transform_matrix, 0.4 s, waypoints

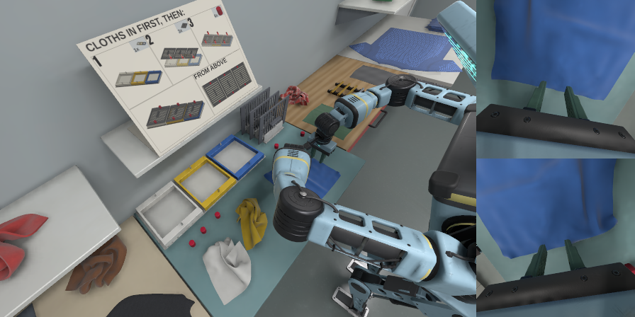R 513 -70 35, -1 -1 -100, 100 -5 0, 36. L 523 147 36, -1 1 -100, -100 5 1, 37. Base. Camera 280 601 821, 50 -41 -76, -71 -69 -9
right matrix: 0.053 0.999 -0.005 0.513 0.999 -0.053 -0.009 -0.070 -0.009 -0.005 -1.000 0.035; gripper: 0.036
left matrix: -0.052 -0.999 -0.007 0.523 -0.999 0.052 0.012 0.147 -0.012 0.007 -1.000 0.036; gripper: 0.037
base: 0.000 0.000 0.000

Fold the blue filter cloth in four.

right matrix: 0.052 0.999 -0.005 0.513 0.999 -0.052 -0.008 -0.070 -0.008 -0.004 -1.000 0.014
left matrix: -0.051 -0.999 -0.005 0.523 -0.999 0.051 0.012 0.147 -0.012 0.006 -1.000 0.015
